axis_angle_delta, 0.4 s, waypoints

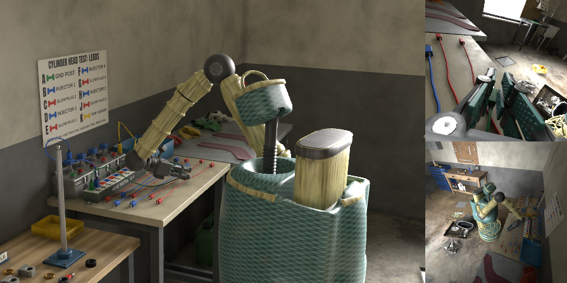R 541 -219 848, -42 -83 -35, -89 45 0, 13. Base. Camera -654 1433 1561, 52 -81 -27, -84 -55 2

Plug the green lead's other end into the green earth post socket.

position: 4.6 7.0 10.8; rotation: 0.82 -0.57 0.12 24.8; gripper: 0.0
base: 0.0 0.0 0.0
